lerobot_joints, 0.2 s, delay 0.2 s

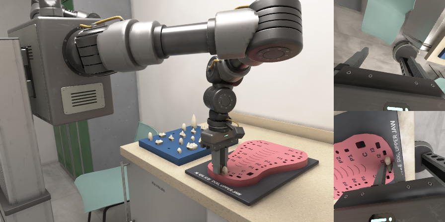R joints 102 64 -125 133 -68 -13 68, 343 -395 48, 0 0 -100, -100 6 0, 20. L joints -23 130 19 118 -63 27 140, 414 457 268, 0 0 -100, 0 -100 0, 110. Torso joints 812. Base. Camera -233 -853 400, 62 75 -23, 76 -65 -5
{"right_j1.pos": 101.7, "right_j2.pos": 64.5, "right_j3.pos": -125.4, "right_j4.pos": 133.0, "right_j5.pos": -68.2, "right_j6.pos": -13.0, "right_j7.pos": 68.2, "right_grip.pos": 19, "left_j1.pos": -22.8, "left_j2.pos": 130.2, "left_j3.pos": 19.0, "left_j4.pos": 118.2, "left_j5.pos": -63.1, "left_j6.pos": 27.3, "left_j7.pos": 139.6, "left_grip.pos": 100, "t1.pos": 812.1, "forward.pos": 0.0, "left.pos": 0.0, "turn_left.pos": 0.0}

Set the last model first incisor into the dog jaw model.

{"right_j1.pos": 106.1, "right_j2.pos": 65.0, "right_j3.pos": -123.8, "right_j4.pos": 135.8, "right_j5.pos": -72.0, "right_j6.pos": -8.9, "right_j7.pos": 71.1, "right_grip.pos": 19, "left_j1.pos": -22.7, "left_j2.pos": 130.2, "left_j3.pos": 18.9, "left_j4.pos": 118.2, "left_j5.pos": -63.1, "left_j6.pos": 27.3, "left_j7.pos": 139.6, "left_grip.pos": 100, "t1.pos": 812.1, "forward.pos": 0.0, "left.pos": 0.0, "turn_left.pos": 0.0}
